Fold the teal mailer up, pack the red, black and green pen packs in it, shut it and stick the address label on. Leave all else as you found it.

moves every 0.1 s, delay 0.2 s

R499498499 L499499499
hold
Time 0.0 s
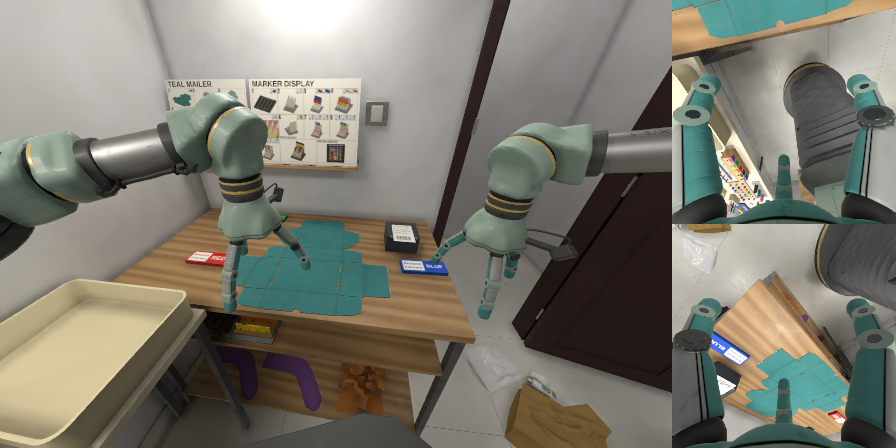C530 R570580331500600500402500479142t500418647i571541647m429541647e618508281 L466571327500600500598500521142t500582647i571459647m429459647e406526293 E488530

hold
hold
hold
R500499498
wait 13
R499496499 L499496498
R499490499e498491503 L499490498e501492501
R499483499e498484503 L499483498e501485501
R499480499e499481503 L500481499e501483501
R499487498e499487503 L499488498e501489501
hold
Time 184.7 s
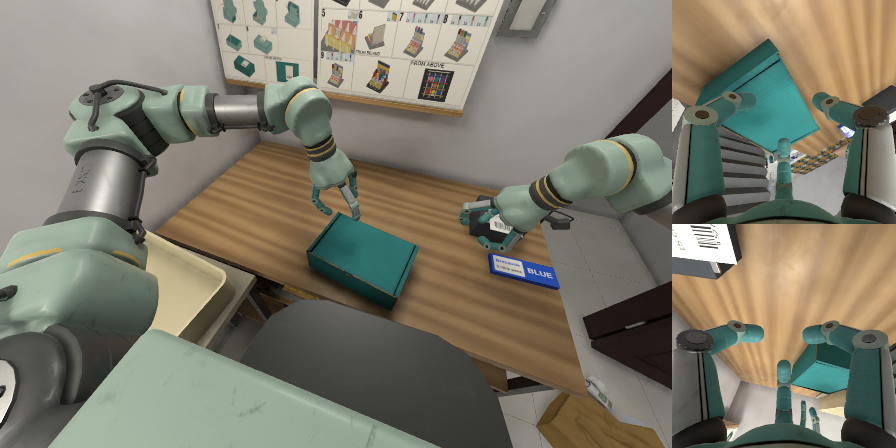C549 R585603335476592531425502434047t500467636i527515634m473515634e635559257 L507596349536593497548484587072t500544646i538478646m462478646e417541333 E518549

R528508503510520493500t500500501i498499499m501499499
R528508503509520493500t500503499i494497496m506497496
R528508504509519494500t500501499i501500499m499500499
R527508504509519494500t500500499i502501500m498501500
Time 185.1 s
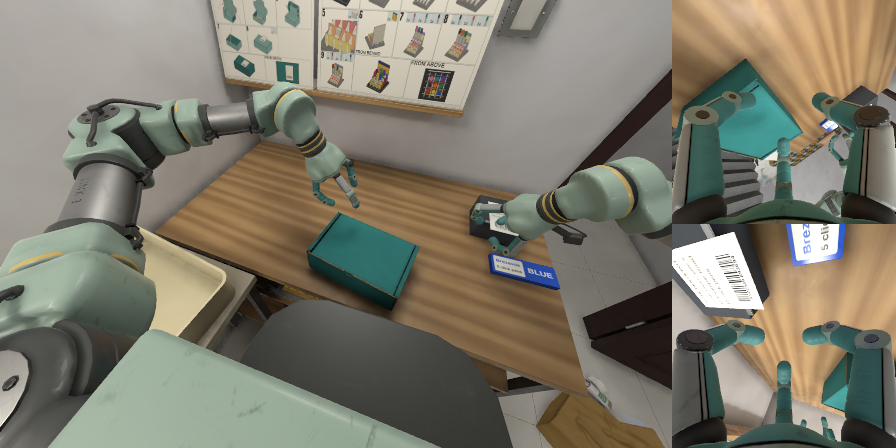C549 R596606338493588546412516456046t500468633i526515633m474515633e638562251 L507596357547588500544477586072t500544646i538478646m462478647e413546332 E518549

R527509504509520494500
R525508504508519494500
R517505503506513496500
R507501501
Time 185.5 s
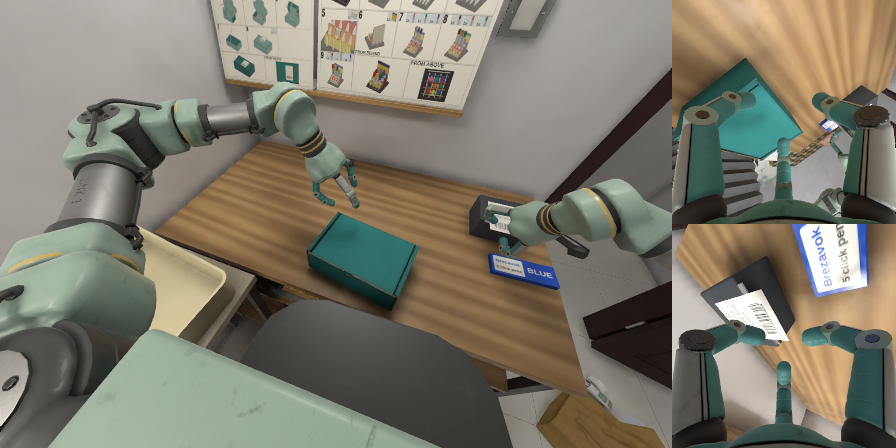C549 R607609340513582555405527482045t500469633i526515632m473515632e639565249 L507596357547588500544476586072t500544646i538478646m462478647e413546332 E518549

R501499499501501499500
hold
hold
R502504508
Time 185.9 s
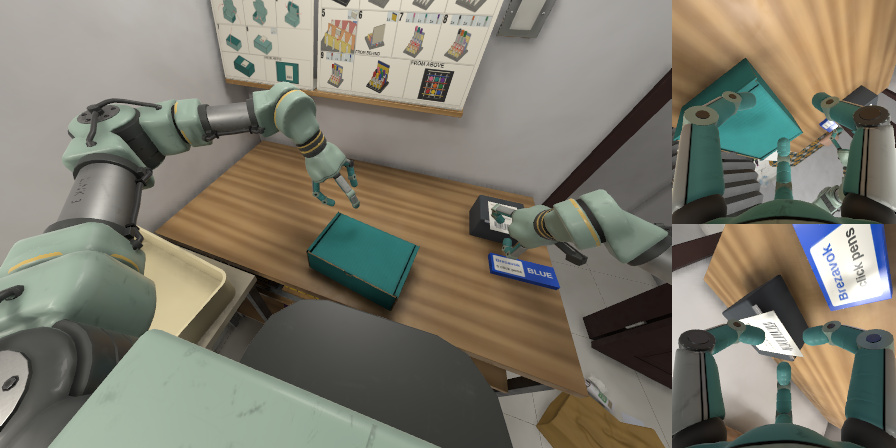C549 R612611341522579558405530494046t500469633i527515632m473516632e638567248 L507596357547588500544476586072t500544646i538478646m462478647e413546332 E518549

R504509517500499500500
R505509522
R505501520t500503500i497498501m503498501
R504490512t500504500i496498501m504498501
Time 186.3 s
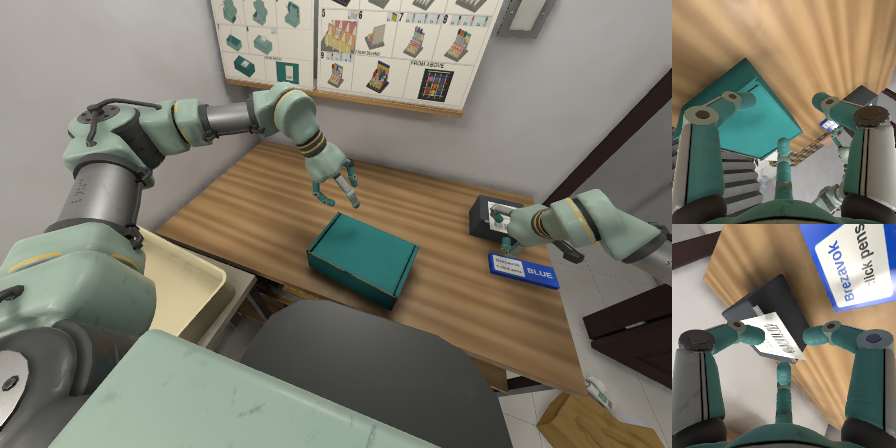C549 R613613344522579558405531494046t500469633i527515632m473516632e637568250 L507596357547588500544476586072t500544646i538478646m462478647e413546332 E518549

R502481504t500507500i493496500m507496500
R500481500t500506500i495497500m505497500
R499487499t500508500i495497500m507496500 L499498499
R499495498t500503500i495497500
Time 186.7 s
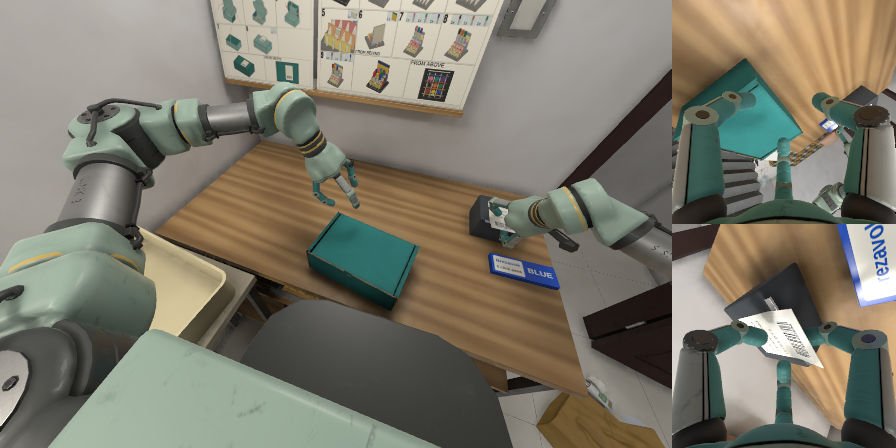C549 R614611349521579558405531493038t500473633i524514633m476514633e636567253 L507596357547588500544477586072t500544646i538478646m462478647e413546332 E518549

R499498497t500506500i495497500m505497500
R499500496t500505500i495497500m505497500
R498501496t500506500i495497500m505497500
R498502496t500503500i495497500m505497500
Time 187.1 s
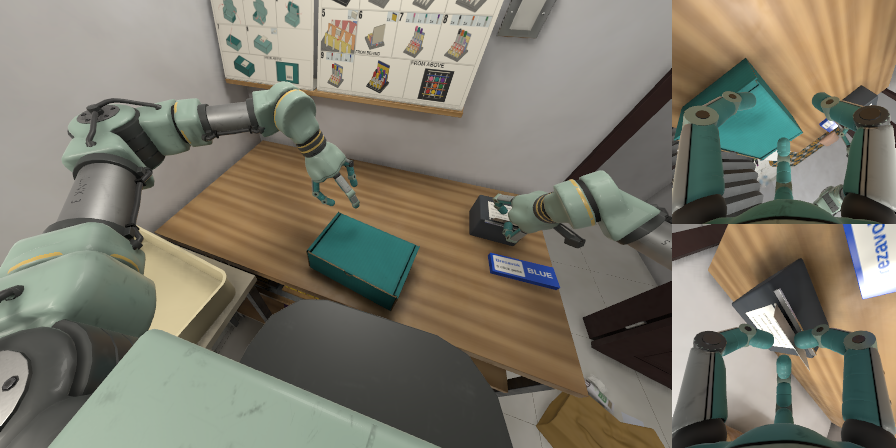C549 R614608349521579558405531493025t500479633i518510633m483510633e636566254 L507596357547588500544476586072t500544646i538478646m462478647e413546332 E518549

R499501496t500504500i495497500m505497500
R499501496t500504500i495497500m505497500
R499501497t500505500i495497500m505497500
R498500497t500505499i495497499m505497499
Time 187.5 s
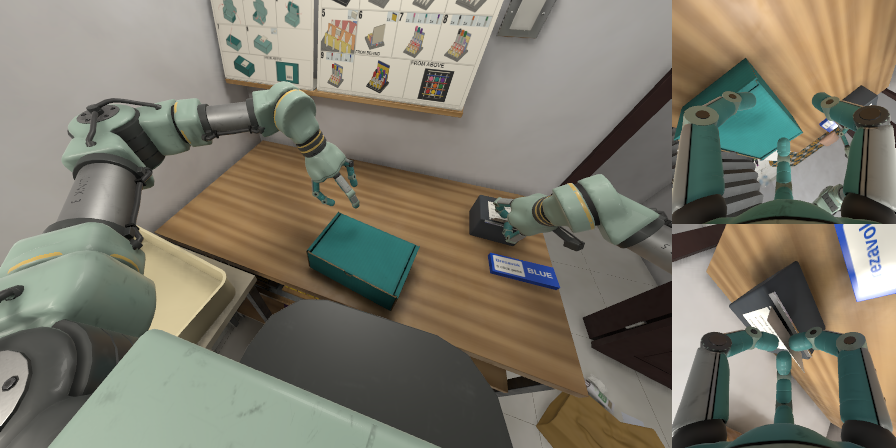C549 R614609348521579558405531493012t500485633i512507633m488507633e637566253 L507596357547588500544476586072t500544646i538478646m462478647e413546332 E518549

Rt500505499i495497499m505497499
R499499499t500500499i498499499m502500499
R500497500t500502498i495497496m504498497
R500490502t500504497i492496493m507497494
